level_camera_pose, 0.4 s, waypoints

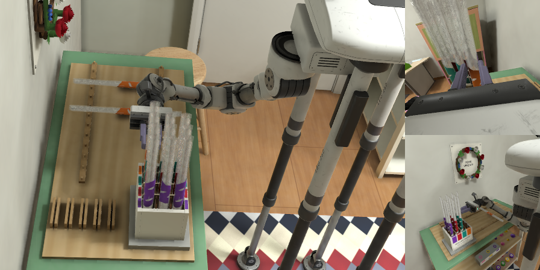R 15 1134 1139, 6 0 -100, -100 0 -6, 26. Base. Camera 1366, 9 69 72, 99 -13 0
R504783535506500400400500494026 B500500500

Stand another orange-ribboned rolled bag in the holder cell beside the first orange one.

R496789564485525404404521520026
